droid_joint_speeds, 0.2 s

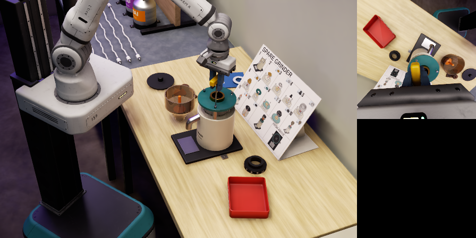R joints -25 22 108 0 50 115, 510 208 307, 0 0 -100, -100 1 0, 16. Torso joints 574. Base. Camera 1201 -1017 1343, -43 63 -64, 82 57 0

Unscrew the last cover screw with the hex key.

[-0.01, 0.01, 0.01, -0.01, -0.02, 1.50, 1.00, 0.000, 0.000, 0.000, 0.00]
